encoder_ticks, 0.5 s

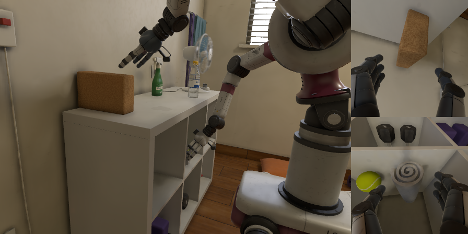R joints 86 38 34 80 155 -27 59, 581 -324 482, 56 14 -81, -13 99 8, 107, tips 0 -63 145, 23 62 147, 0 61 147, -23 61 147. L joints 150 9 42 104 -109 -50 27, 713 82 972, 73 9 -68, -22 97 -10, 114, tips 0 67 145, 23 -64 147, 0 -64 147, -23 -64 147. Torso joints 120. Camera 209 826 997, 37 -90 -25, -92 -39 6
3029,2480,2438,2956,3806,1737,2723,107,0,-63,145,23,62,147,0,61,147,-23,61,147,3754,2155,2528,3231,803,1477,2355,114,0,67,145,23,-64,147,0,-64,147,-23,-64,147,120

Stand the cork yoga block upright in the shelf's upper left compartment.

2984,2556,2420,3091,3735,1615,2712,108,0,-64,145,23,62,147,0,62,147,-23,62,146,3754,2171,2518,3231,773,1519,2312,101,0,56,147,23,-58,148,0,-58,148,-23,-58,148,120
